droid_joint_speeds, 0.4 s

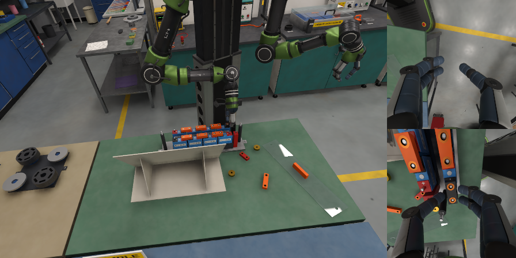R joints -65 -37 124 -39 -87 -89, 202 -118 134, -2 0 -100, -91 40 2, 25, tips 0 -21 145, 12 20 147, -12 21 146. L joints 33 -12 130 -24 -86 -146, 338 440 266, 0 0 -100, 31 95 0, 29, tips 0 24 145, 12 -22 146, -12 -22 146. Torso joints 813. Base. Camera 862 -603 859, -67 28 -69, 45 89 -7

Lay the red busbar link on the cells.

[0.12, 0.13, 0.07, 0.00, -0.48, 0.25, 0.74, 0.000, -0.002, 0.003, 0.000, 0.000, 0.000, 0.000, 0.000, 0.000, 0.00, 0.00, 0.00, 0.00, 0.00, 0.00, 0.77, 0.000, 0.000, 0.000, 0.000, 0.000, 0.000, 0.000, 0.000, 0.000, 0.000, 0.000, 0.000, 0.000]
